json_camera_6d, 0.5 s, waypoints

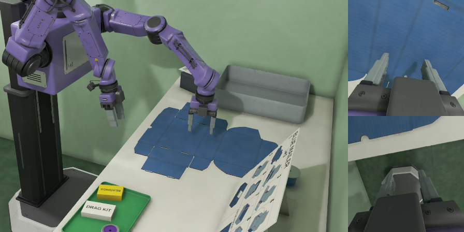R -213 15 1634, 16 89 43, -33 46 -82, 50. L 101 46 1636, -7 86 51, -99 -14 9, 70. Base. Camera 1670, 7 -86 -51
{"right": {"position": [-0.213, 0.015, 1.634], "rotation": [0.930, 0.007, -0.367, -0.329, 0.462, -0.824], "gripper": 0.050}, "left": {"position": [0.101, 0.046, 1.636], "rotation": [-0.148, 0.492, -0.858, -0.986, -0.135, 0.093], "gripper": 0.070}, "base": [0.000, 0.000, 0.000]}

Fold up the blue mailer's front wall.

{"right": {"position": [-0.212, 0.015, 1.634], "rotation": [0.930, 0.007, -0.367, -0.329, 0.463, -0.823], "gripper": 0.050}, "left": {"position": [0.097, 0.080, 1.652], "rotation": [-0.156, 0.490, -0.858, -0.985, -0.139, 0.100], "gripper": 0.070}, "base": [0.000, 0.000, 0.000]}
